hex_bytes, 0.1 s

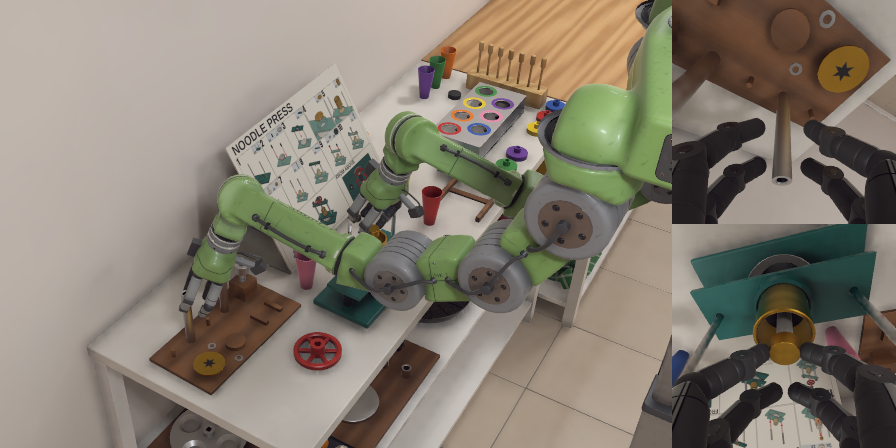R 74 1055 1354, -27 93 25, -69 -1 -72, 22, tips 18 -18 147, 18 20 147, -18 11 145, -18 -9 145. L -245 1101 1173, -39 92 1, -3 0 -100, 31, tips 18 23 146, 18 -23 146, -18 -23 147, -18 23 147. Base. Camera 1216, 1 62 79, 100 -1 0

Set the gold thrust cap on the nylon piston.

8077FD811800800800F2E80080080080080080080080080080080080080D80282B800800800C1A800800800800800800800800800800800800800800800
